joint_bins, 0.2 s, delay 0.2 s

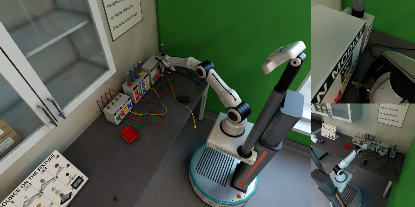R joints 21 56 58 -40 52 78, 824 -339 872, 33 20 -92, -1 -98 -21, 0, tips 25 54 154, 26 82 155, 9 64 89, -15 61 79, -31 60 72. Torso joints 507. Base. Camera 70 903 2049, 39 -55 -73, -86 -51 -7

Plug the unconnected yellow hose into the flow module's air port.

128 128 128 128 128 128 0 128 128 128 128 128 128 128 128 128 128 128 128 128 128 128 128 128 128 128
